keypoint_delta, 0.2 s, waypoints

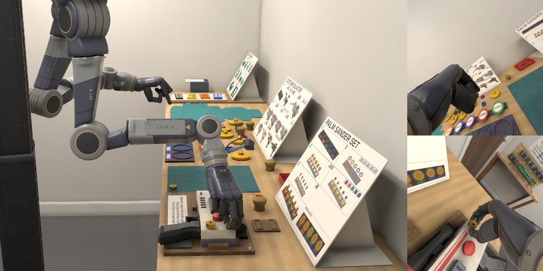R 71 553 1174, 0 100 1, 35 0 -94, 15, tips 14 32 124, 23 64 125, 6 61 124, -10 43 56, -22 41 51. L -124 394 1848, 65 76 3, -76 65 -3, 0, tips 21 -44 80, 17 -48 125, 6 -44 74, -10 -40 66, -22 -39 59. Base. Camera 614, 0 27 96, 100 -1 0

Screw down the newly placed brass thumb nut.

R503500502513500489486499511t500501499i500500500m500500500r500500500l500500500 L501500500499501501499501501t500500501i500500500m500500500r500500500l500500500 B500500500
